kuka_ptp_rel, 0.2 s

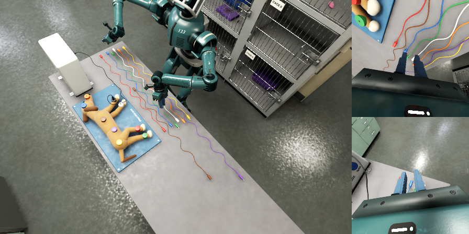R joints 111 55 -121 115 -125 102 -63, 470 -392 149, 29 -69 -66, -88 -47 11, 20. L joints 103 51 -106 106 -101 96 -13, 471 309 126, 10 36 -93, -90 -35 -24, 20. Torso joints 400. Base. Camera 894 831 1266, -34 -31 -89, -77 64 7

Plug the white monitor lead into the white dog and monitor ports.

R: PTP_REL {A1 -4.45, A2 -0.52, A3 0.25, A4 -0.28, A5 1.66, A6 2.19, A7 10.61}
L: PTP_REL {A1 -0.90, A2 2.47, A3 -4.26, A4 2.53, A5 -4.77, A6 3.08, A7 -6.91}
